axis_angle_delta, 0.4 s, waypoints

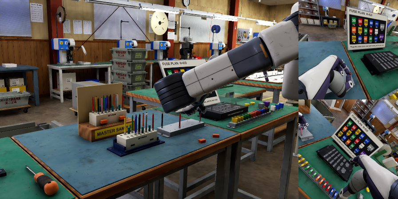R 356 -471 209, 0 0 -100, 100 0 0, 96, tips 15 -12 123, 21 106 124, 4 106 125, -13 107 122, -28 104 102. L 498 -145 68, -15 -68 -71, -98 22 0, 0, tips 17 -36 106, 19 -52 107, 7 -44 68, -10 -41 60, -22 -40 54. Base. Camera -24 963 372, 58 -79 -20, -80 -59 2

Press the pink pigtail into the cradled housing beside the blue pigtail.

right position: 0.0 0.0 0.0
left position: 0.0 0.0 -0.4; gripper: 0.1; thumb: 0.0 -0.3 -0.1; index: 0.0 0.1 0.0; middle: 0.0 0.0 0.0; ring: 0.0 0.0 -0.1; little: 0.0 0.0 -0.1
base: 0.0 0.0 0.0
